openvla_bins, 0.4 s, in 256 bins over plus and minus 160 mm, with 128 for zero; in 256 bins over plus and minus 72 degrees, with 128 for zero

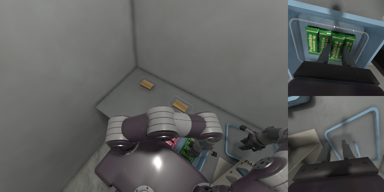R 630 312 758, 1 56 83, 62 -65 44, 38. L 323 370 806, 1 56 83, -62 65 -44, 39. Base. Camera 938, 0 -56 -83

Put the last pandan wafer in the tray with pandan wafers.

128 128 128 128 128 128 103 128 133 136 128 128 128 102 128 128 128
